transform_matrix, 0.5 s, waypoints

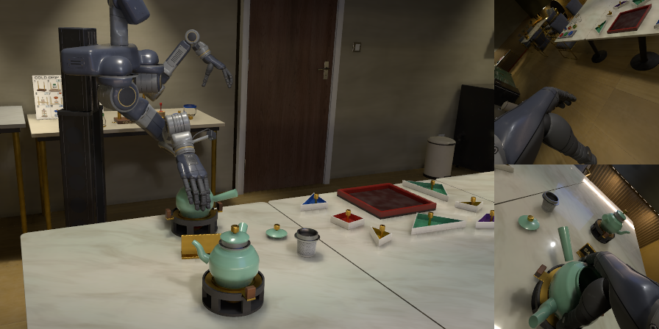R 360 -383 97, 2 2 -100, 51 -86 -1, 96, tips 15 -13 122, 21 108 123, 4 107 126, -13 106 122, -28 101 104. L 334 490 334, 0 0 -100, -100 0 0, 96, tips 15 12 123, 21 -106 124, 4 -106 125, -13 -107 122, -28 -104 102. Base. Camera 533 -1777 606, -2 96 -27, 100 3 3
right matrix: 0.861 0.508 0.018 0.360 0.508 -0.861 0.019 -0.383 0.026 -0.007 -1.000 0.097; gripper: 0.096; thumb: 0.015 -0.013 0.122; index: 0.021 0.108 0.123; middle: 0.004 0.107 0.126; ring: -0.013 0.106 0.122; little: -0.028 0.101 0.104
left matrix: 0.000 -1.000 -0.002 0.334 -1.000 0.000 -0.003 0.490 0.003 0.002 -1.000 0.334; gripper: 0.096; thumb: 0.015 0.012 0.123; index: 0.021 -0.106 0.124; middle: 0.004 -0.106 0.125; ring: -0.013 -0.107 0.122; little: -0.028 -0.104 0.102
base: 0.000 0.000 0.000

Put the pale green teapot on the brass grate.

right matrix: 0.862 0.507 0.025 0.359 0.506 -0.862 0.031 -0.383 0.037 -0.014 -0.999 0.103; thumb: 0.015 -0.020 0.120; index: 0.022 0.115 0.119; middle: 0.004 0.115 0.121; ring: -0.013 0.112 0.119; little: -0.028 0.108 0.099
left matrix: 0.000 -1.000 -0.001 0.334 -1.000 0.000 -0.001 0.490 0.001 0.001 -1.000 0.334
base: 0.000 0.000 0.001
